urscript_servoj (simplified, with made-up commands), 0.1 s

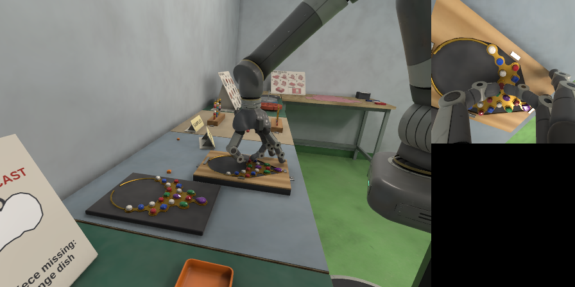R joints -44 22 -37 118 -3 57 113, 495 79 835, -6 -7 -100, -61 -78 9, 6, tips 0 -18 158, 30 100 174, 0 11 160, -30 100 174. Torso joints 624. Base. Camera 217 747 1134, 50 -80 -33, -84 -54 5
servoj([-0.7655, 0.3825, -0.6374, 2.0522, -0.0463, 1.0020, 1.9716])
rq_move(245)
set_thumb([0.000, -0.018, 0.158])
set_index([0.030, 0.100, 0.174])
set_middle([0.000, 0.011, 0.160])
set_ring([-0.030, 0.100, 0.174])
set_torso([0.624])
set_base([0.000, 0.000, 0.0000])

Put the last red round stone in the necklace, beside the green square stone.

servoj([-0.7653, 0.3944, -0.6348, 2.0565, -0.0381, 0.9829, 1.9779])
rq_move(255)
set_thumb([0.000, -0.016, 0.156])
set_middle([0.000, 0.005, 0.157])
set_base([0.000, 0.000, 0.0003])
